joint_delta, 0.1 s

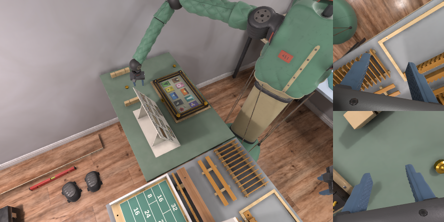R joints 61 88 -105 84 95 -46 129, 473 -853 77, 0 1 -100, 72 -70 -1, 54. L joints 21 78 -32 134 74 -90 -17, 504 408 334, 0 0 -100, 92 39 0, 58. Torso joints 940. Base. Camera 1136 1 1267, -43 -36 -83, -65 76 1

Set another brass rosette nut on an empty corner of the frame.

R546460444391583499528500 L499500500500500501500500 B500500500
